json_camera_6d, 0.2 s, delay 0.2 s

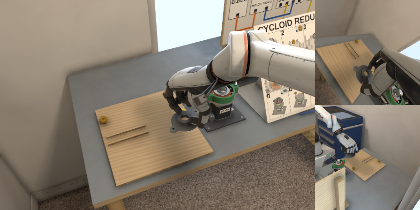R 81 36 755, 6 73 68, -68 -47 57, 18, tips 24 39 155, 24 93 157, 9 63 90, -15 60 81, -31 59 73. Camera 635, -7 -74 -67
{"arm": {"position": [0.081, 0.036, 0.755], "rotation": [-0.733, 0.498, -0.463, -0.677, -0.472, 0.565], "gripper": 0.018, "thumb": [0.024, 0.039, 0.155], "index": [0.024, 0.093, 0.157], "middle": [0.009, 0.063, 0.090], "ring": [-0.015, 0.060, 0.081], "little": [-0.031, 0.059, 0.073]}}

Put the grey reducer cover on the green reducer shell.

{"arm": {"position": [0.132, -0.048, 0.740], "rotation": [-0.851, 0.400, -0.341, -0.521, -0.555, 0.648], "gripper": 0.003, "thumb": [0.025, 0.045, 0.152], "index": [0.025, 0.087, 0.154], "middle": [0.009, 0.064, 0.090], "ring": [-0.014, 0.061, 0.079], "little": [-0.030, 0.060, 0.072]}}
